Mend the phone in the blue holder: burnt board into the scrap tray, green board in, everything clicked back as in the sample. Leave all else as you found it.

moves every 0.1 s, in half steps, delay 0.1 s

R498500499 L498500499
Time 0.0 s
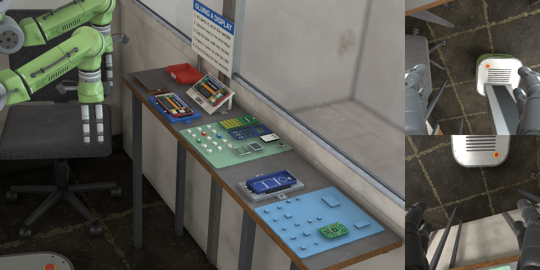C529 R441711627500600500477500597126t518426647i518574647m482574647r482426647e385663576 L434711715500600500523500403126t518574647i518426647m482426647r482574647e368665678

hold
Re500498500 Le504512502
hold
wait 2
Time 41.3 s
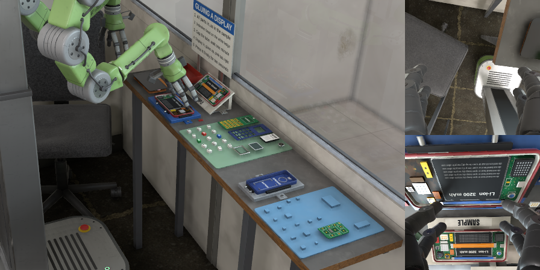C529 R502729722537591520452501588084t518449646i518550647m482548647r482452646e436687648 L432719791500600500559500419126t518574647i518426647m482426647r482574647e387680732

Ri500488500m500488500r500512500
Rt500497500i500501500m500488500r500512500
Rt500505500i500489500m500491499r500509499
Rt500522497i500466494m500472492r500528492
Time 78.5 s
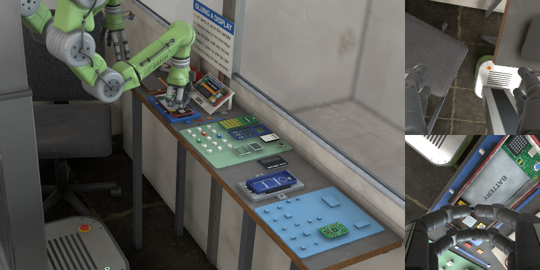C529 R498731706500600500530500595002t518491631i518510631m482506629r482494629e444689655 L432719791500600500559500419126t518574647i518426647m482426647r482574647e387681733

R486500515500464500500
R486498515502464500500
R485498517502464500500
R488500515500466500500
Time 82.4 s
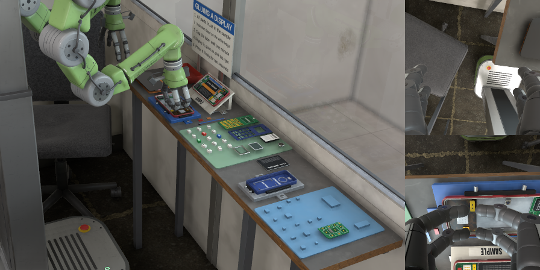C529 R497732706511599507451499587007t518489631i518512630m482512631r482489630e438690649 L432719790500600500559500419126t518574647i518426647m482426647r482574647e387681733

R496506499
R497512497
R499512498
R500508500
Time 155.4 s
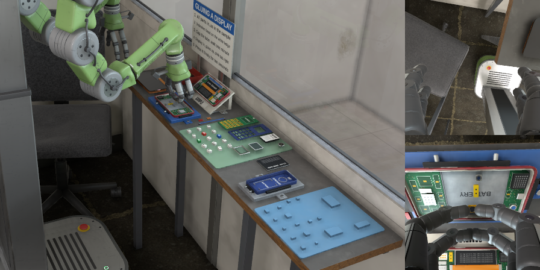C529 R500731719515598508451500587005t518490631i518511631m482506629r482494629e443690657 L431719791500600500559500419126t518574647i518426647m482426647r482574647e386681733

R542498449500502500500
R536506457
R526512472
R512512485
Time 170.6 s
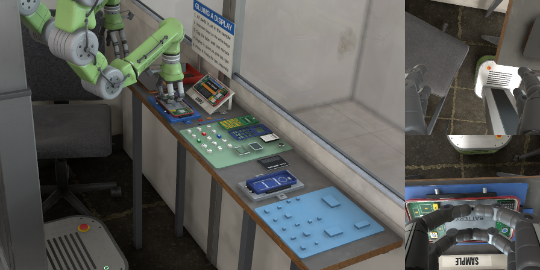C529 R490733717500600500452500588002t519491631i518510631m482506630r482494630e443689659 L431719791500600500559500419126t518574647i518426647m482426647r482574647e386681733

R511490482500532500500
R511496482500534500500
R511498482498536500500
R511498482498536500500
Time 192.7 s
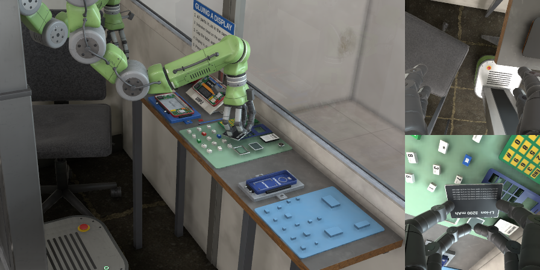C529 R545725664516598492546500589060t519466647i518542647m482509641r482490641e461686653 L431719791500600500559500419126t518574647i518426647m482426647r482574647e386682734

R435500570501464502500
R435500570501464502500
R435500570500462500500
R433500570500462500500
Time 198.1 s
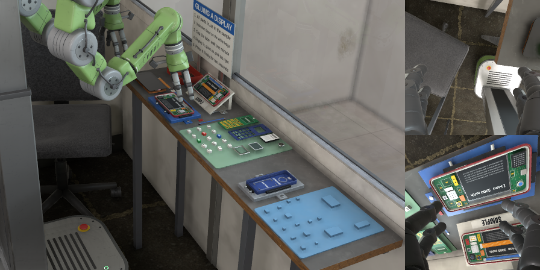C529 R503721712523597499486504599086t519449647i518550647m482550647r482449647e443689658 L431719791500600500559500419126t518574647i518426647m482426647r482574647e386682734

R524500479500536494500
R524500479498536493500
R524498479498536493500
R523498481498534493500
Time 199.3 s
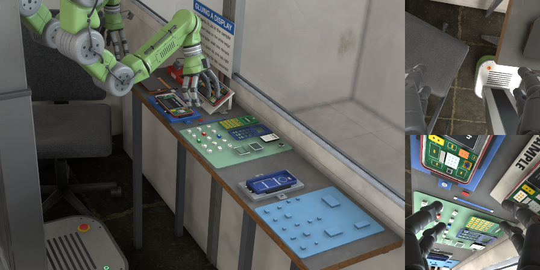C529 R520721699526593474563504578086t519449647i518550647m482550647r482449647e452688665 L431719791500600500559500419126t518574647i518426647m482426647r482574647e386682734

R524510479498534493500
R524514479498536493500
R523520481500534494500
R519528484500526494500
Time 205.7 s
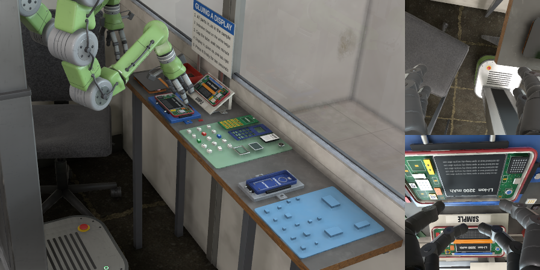C529 R501727723537591520451501587079t518452646i518547647m482516643r482485642e436694650 L431719791500600500559500419126t518574647i518426647m482426647r482574647e386682734

R499508498
R499508498
R497510497
R497514497
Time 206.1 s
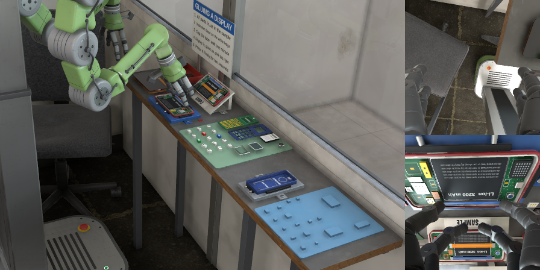C529 R501729723537590521451500587079t518452646i518547646m482516643r482485642e436695650 L431719791500600500559500419126t518574647i518426647m482426647r482574647e386682734

R497516495
R495520495
hold
hold
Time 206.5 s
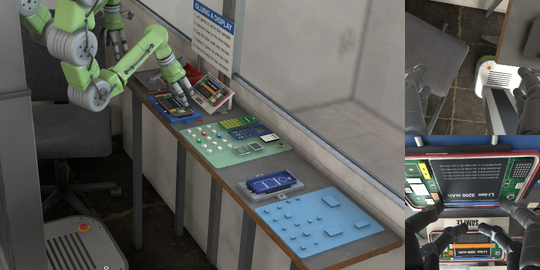C529 R501729723538590521451500587079t518452646i518547646m482516643r482485642e436695649 L430719791500600500559500419126t518574647i518426647m482426647r482574647e386682734

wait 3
R497510497i500472496r500499501
R499500498t501514499i500480498m500509502r500490503
R499498498t501504500i500495500m500525504r500475505
R499498496t501497500i500503500m500533503r500467503
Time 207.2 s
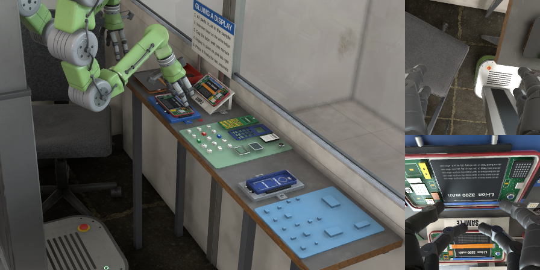C529 R502729723537591521451500587079t518452646i518547646m482517643r482483643e436695649 L431719791500600500559500419126t518574647i518426647m482426647r482574647e386682734

Rt500496500i500505500m500526501r500474501
R499494498m500515500r500485500
R496482507i500504500m500506500
R491472520500500502500i500501500m500502500r500498500
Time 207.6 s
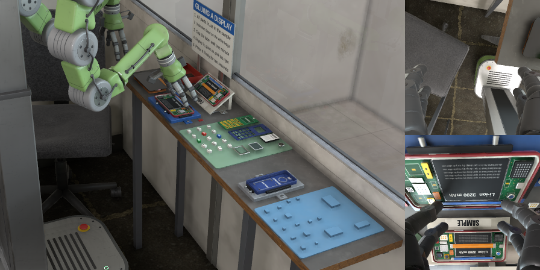C529 R501729722537591521451500587085t518449646i518550646m482549646r482451646e436695649 L431719791500600500559500419126t518574647i518426647m482426647r482574647e386682734

R482478545497500505500i500501500m500502500r500498500
R474490570496500507500
R467496589496500509500m500501500
R462498600496500509500
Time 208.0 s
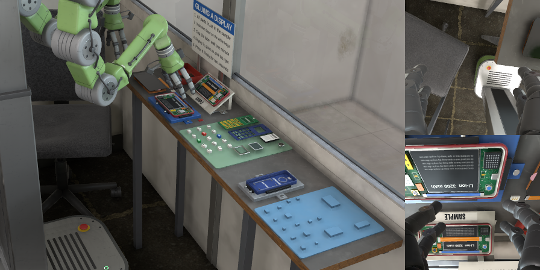C529 R498725732534592519451501587088t518448646i518552646m482552647r482448647e440693657 L431719791500600500559500419126t518574647i518426647m482426647r482574647e386682734

R462498602495500511500
R461498597495500511500
R465502588496500509500
R471510575498500508500
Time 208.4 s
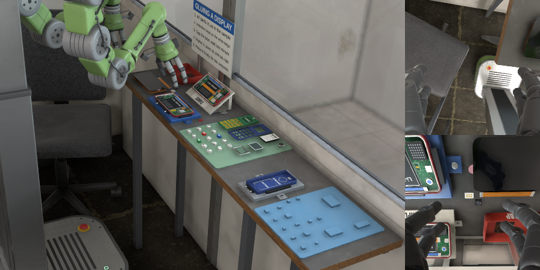C529 R490725754527595514451501587088t518448646i518552646m482552647r482448647e446688676 L431719791500600500559500419126t518574647i518426647m482426647r482574647e386682734

R479522550499500506500
R489528528501500504500
R496520509
R498506500
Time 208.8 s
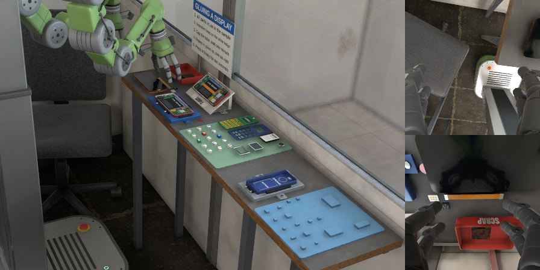C529 R485729766523597512452501588088t518448646i518552646m482552647r482448647e447684687 L431719792500600500559500419126t518574647i518426647m482426647r482574647e386682734

hold
hold
R500508498
R500514498
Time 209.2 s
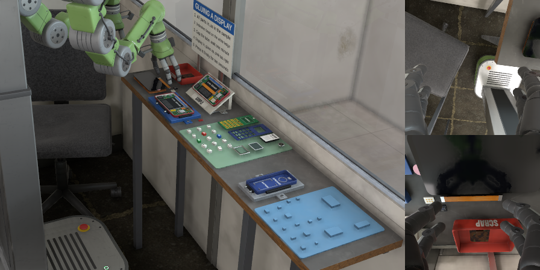C529 R485730766523597512452500587088t518448646i518552646m482552647r482448647e447684687 L431719791500600500559500419126t518574647i518426647m482426647r482574647e386682734

R501514496
R501510496
R499506498
R499504498
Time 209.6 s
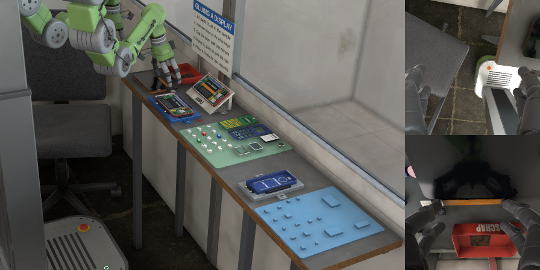C529 R485733766523597512452500587088t518448646i518552646m482552647r482448647e447685686 L431719791500600500559500419126t518574647i518426647m482426647r482574647e386682734

hold
hold
Rt500503500i500497500m500497500r500503500
Rt500509500i500491500m500492500r500508500
Rt500512500i500487500m500488500r500512500
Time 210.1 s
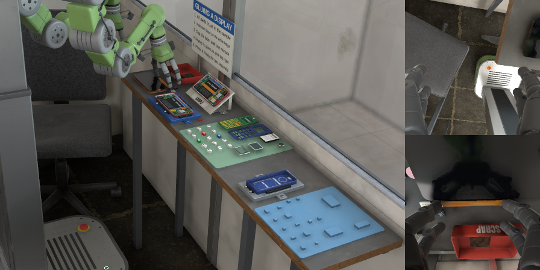C529 R485734766523597513452500587088t518448646i518552646m482551647r482448647e447685686 L431719791500600500559500419126t518574647i518426647m482426647r482574647e386682734

Ri500487500m500488500r500512500
Rt500496500i500498500m500488500r500512500
Rt500499501i500495501m500497500r500503500
Rt500507500i500485500m500491499r500509499
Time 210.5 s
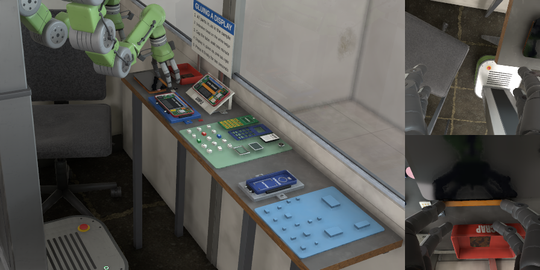C529 R485733766523597513452500587079t518453646i518548646m482538647r482462647e447685686 L431719791500600500559500419126t518574647i518426647m482426647r482574647e386682734

Rt500515499i500476498m500483496r500517496
Rt500517499i500473497m500481496r500519496
hold
Rm500495499r500505499
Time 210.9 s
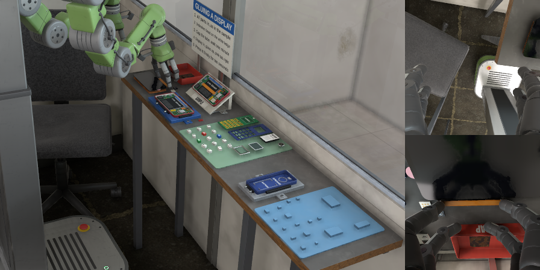C529 R485733766523597513452500587079t518452647i518547646m482522644r482477644e447685686 L431719791500600500559500419126t518574647i518426647m482426647r482574647e386682734

R500498498
R501492496
R500484498
R499480498
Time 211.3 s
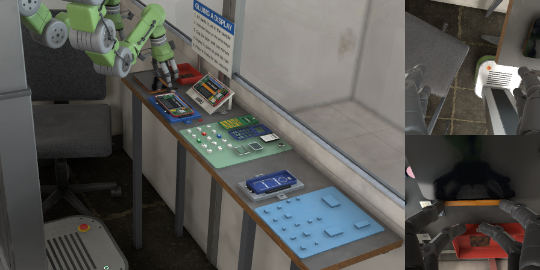C529 R485733766523597513451500587079t518452647i518547647m482517643r482482643e447684686 L431719792500600500559500419126t518574647i518426647m482426647r482574647e386682734

hold
hold
hold
hold
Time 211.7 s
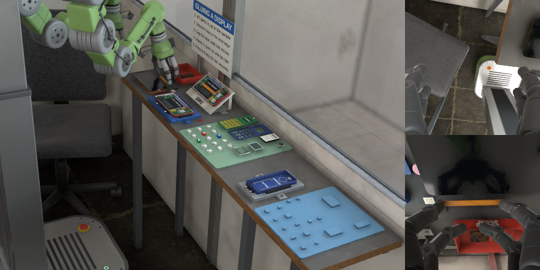C529 R485731766523597513452500587079t518452647i518547647m482517643r482482643e447684686 L431719791500600500559500419126t518574647i518426647m482426647r482574647e386682734

R502482486
R505466470
R512470445
R516482422
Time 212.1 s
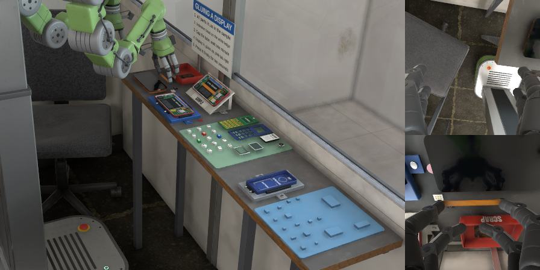C529 R486726762523597513451500587079t518452647i518547647m482517643r482482643e447685685 L431719792500600500559500419126t518574647i518426647m482426647r482574647e386682734

R520492406
R523498394
R524500390
R521500392
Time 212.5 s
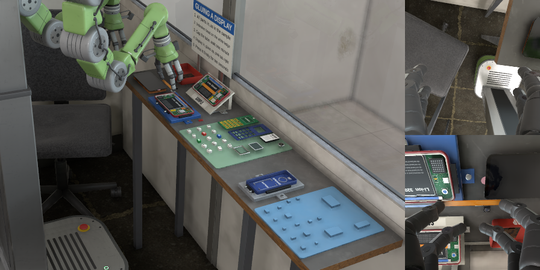C529 R491725739523597513451499587079t518452647i518547647m482517643r482482643e444691666 L431719791500600500559500419126t518574647i518426647m482426647r482574647e386682734

R519500402
R517502416
R513512439
R507524465
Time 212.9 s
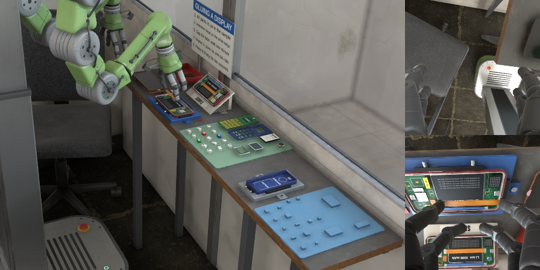C529 R495725722523596513451499587079t518452647i518547647m482517643r482482643e440692656 L431719791500600500559500419126t518574647i518426647m482426647r482574647e386682734

R502522484
R500512494498500500500
R499508498
R498508500
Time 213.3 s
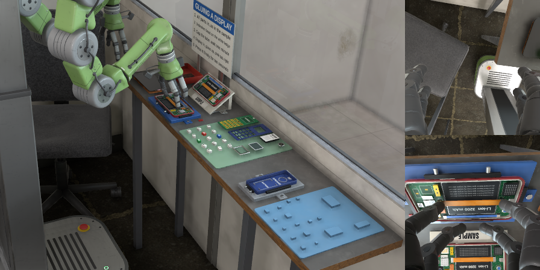C529 R495729719523597512451500587079t518452647i518547647m482517643r482482643e438693652 L431719791500600500559500419126t518574647i518426647m482426647r482574647e386682734

R499508498
R497510497
R497514497
R497516495
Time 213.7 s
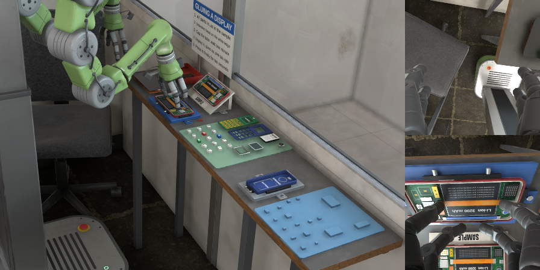C529 R495730719523597513451500587079t518452647i518546647m482517643r482482643e438693652 L430719791500600500559500419126t518574647i518426647m482426647r482574647e386682734

hold
hold
R499508498t501515499i500476497m500503501r500497501
R500500498t501508500i500488500m500515504r500485504
R500498498t501499500i500501500m500529504r500471504
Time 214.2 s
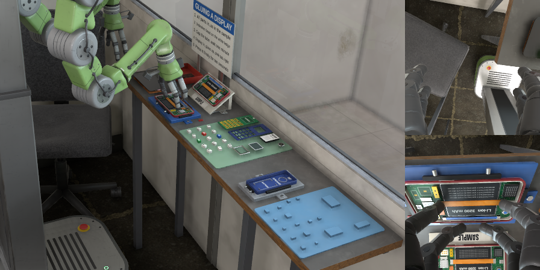C529 R495730719522597512451500587079t518452647i518546647m482519643r482481643e438693652 L431719791500600500559500419126t518574647i518426647m482426647r482574647e386682734

R501498496t500496500i500505500m500530502r500470502
Rt500495500i500506500m500521500
R498496500t500495500i500506500
R498484508t500498500i500505500
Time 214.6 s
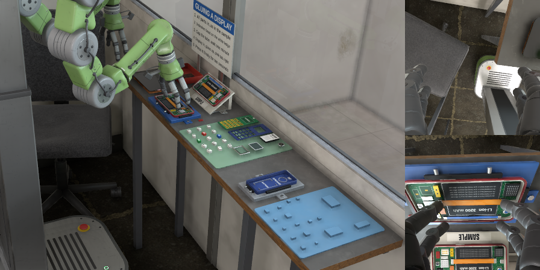C529 R496730719522597512451500587085t519449647i518550647m482548647r482452647e438693652 L431719791500600500559500419126t518574647i518426647m482426647r482574647e386682734

R499472518t500506500i500498500m500497500r500503500
R497478543499500504500t500513500i500490500m500491500r500509500
R497490569497500505500t500513500i500488500m500488500r500512500
R497498586497500505500i500488500m500488500r500512500
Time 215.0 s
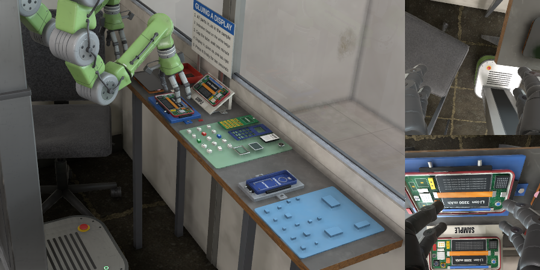C529 R495726724521597512451500587080t519453647i518550647m482548647r482452647e441692657 L431719791500600500559500419126t518574647i518426647m482426647r482574647e386682734

R497500594499502506500i500488500m500488500r500512500
R496502588499502506500t500503500i500488500m500488500r500512500
R495508575499500506500t500508500i500488500m500488500r500512500
R497518551t500512500i500488500m500488500r500512500
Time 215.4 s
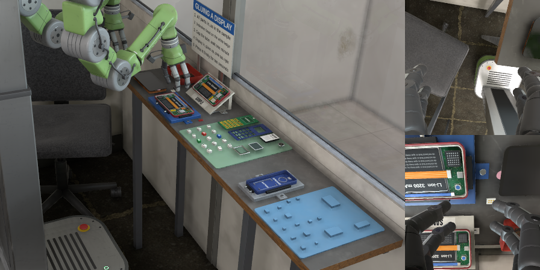C529 R495726743518598508452501588057t519462647i518535647m482533647r482467647e448688673 L431719792500600500559500419126t518574647i518426647m482426647r482574647e386682734

R499526529501500502500t500512500i500488500m500488500r500512500
R498518510t500513500i500488500m500488500r500512500
Rt500513500i500488500m500489500r500511500
Rt500512500i500494500m500494500r500505500
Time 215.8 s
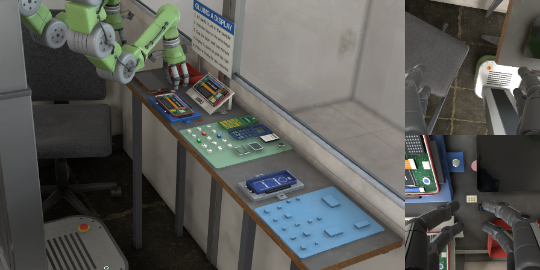C529 R494730751515599508452500588029t519476647i518521647m482519647r482481647e451686679 L431719791500600500559500419126t518574647i518426647m482426647r482574647e386682734

Rt500506500i500495500m500496500r500504500
R500500498t500503498i500495498m500495498r500505498
R500508498t500501500i500498500m500499500r500501500
R500514498
